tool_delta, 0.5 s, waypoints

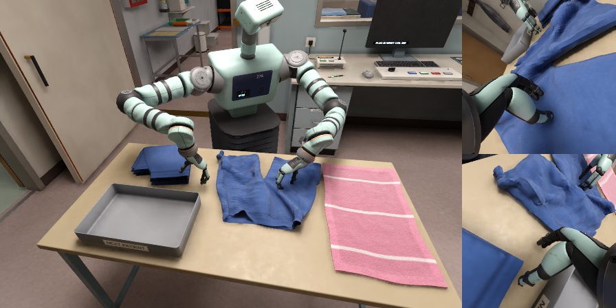R -171 604 681, -46 88 7, 87 47 -14, 71, tips 13 -3 105, 17 79 107, 3 82 105. L 170 639 657, -2 100 -2, 92 3 40, 35, tips 13 -15 105, 18 -63 105, 3 -63 105. Base. Camera 653, -3 60 80, 100 5 0

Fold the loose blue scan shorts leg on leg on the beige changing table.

R523497453500500500461t501520499i500487498m500486500 L500501507501500500500t502500500i500499500 B500500500
